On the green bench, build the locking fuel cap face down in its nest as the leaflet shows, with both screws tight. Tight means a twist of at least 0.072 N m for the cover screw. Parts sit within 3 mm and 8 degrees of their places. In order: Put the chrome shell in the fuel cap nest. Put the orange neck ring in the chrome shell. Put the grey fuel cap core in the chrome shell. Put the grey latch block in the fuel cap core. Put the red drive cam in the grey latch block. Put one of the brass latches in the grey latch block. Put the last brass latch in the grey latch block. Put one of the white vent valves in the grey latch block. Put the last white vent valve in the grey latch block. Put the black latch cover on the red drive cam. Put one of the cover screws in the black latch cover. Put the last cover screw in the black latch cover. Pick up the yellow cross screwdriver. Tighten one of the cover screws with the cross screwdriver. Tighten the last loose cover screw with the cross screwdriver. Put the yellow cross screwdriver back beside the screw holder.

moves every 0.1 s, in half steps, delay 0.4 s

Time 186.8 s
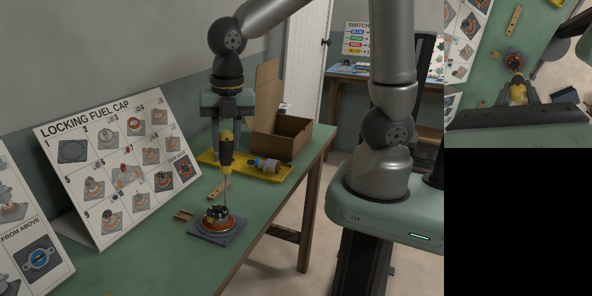C524 R503579422500600502600500497031e581480441

R498504502500608500500
R500504502502610502500
R500504502502610502500
R500504502500608500500
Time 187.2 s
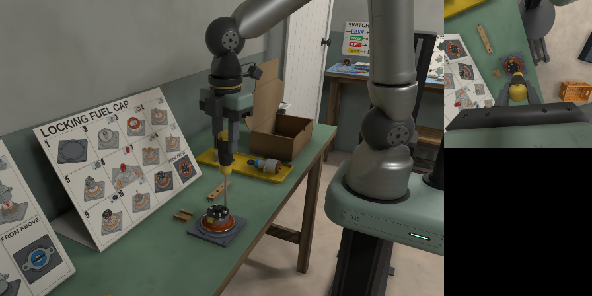C524 R502579422501600501566500425031e580480441

R500504502500608500500
R500504500502608500500
R500504500500608500500
R500504502500610500500
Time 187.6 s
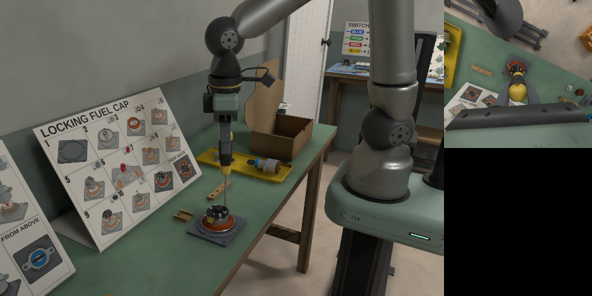C524 R502579422502600500490500401031e580480440

R502504502500610500500
R502504500500608500500
R502504500500608500500
R502504500500608500500
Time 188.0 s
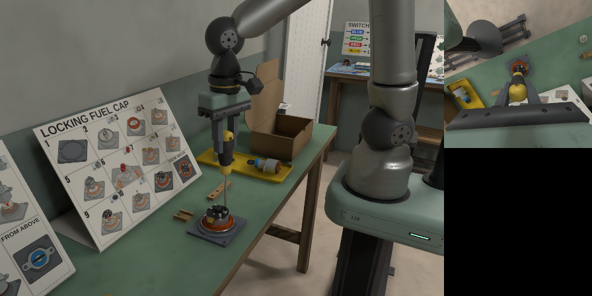C524 R502579422501600499421500439031e581480440

R500504500500610500500
R500504498500602500500
R500504498500564500500
hold
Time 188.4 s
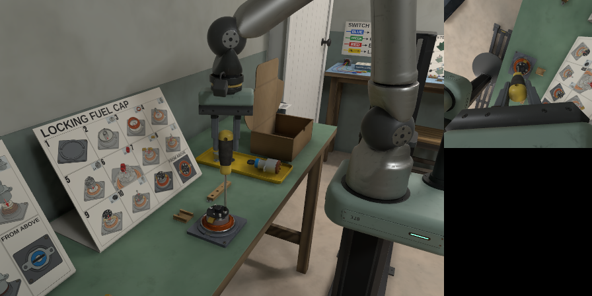C524 R503579423500600498401500516031e582480440

R500504500500504500500
hold
hold
R500498500500496500500
